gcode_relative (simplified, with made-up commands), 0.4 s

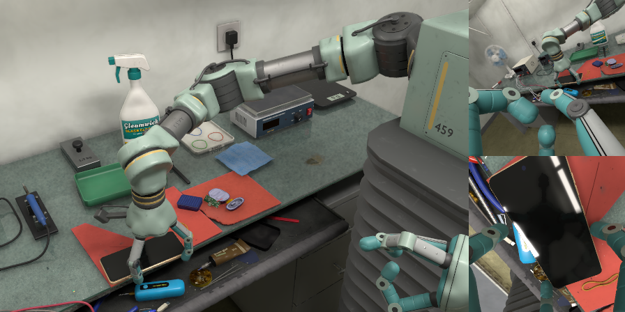R 552 -308 15, 1 -3 -100, -84 -55 1, 106, tips 0 -59 147, 56 33 146, -51 29 146. L 396 71 270, 44 -90 -7, -90 -44 4, 9, tips 0 0 147, 16 -10 108, -16 -9 108. Camera 785 351 705, -45 -70 -55, -84 54 0

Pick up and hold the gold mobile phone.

T1 G91 G1 X-1.5 Y25.2 Z-8.4 A-7.3 B-0.4 C0.2 S85.3
T1 M100 (thumb) 0.0 5.6 0.3
T1 M100 (index) -10.1 -6.2 0.3
T1 M100 (middle) 8.6 -5.4 -0.3
T2 G91 G1 X0.2 Y0.3 Z-0.1 A0.0 B0.0 C0.0 S9.8
